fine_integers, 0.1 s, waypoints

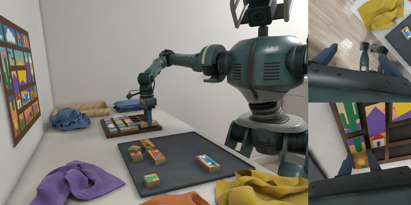R 272 -450 45, 0 0 -100, -48 -88 0, 36. L 394 282 295, 0 0 -100, 0 -100 0, 110. Base. Camera 1042 314 338, -72 -67 -18, -67 74 -6
27211,-45018,4489,30392,-7776,5,3602,39360,28248,29531,31415,14,2,11000,0,0,0

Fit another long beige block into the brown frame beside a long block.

27217,-45004,3956,30422,-7642,77,3203,39387,28294,29562,31415,15,-1,11000,-11,12,1
